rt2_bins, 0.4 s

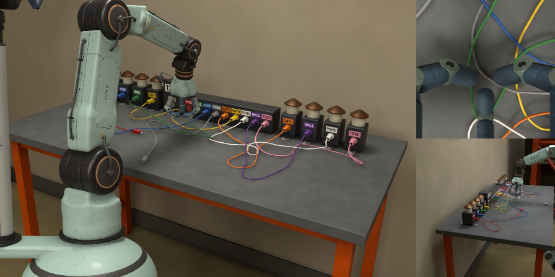R 436 -206 71, 20 7 -98, 54 -84 5, 17, tips 0 -17 133, 15 9 133, -14 8 133. Base. Camera -1051 -278 582, 93 -1 -37, -1 -100 2

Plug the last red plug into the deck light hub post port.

0 131 157 127 116 158 226 224 128 128 128 128 128 128 128 128 128 128 128 128
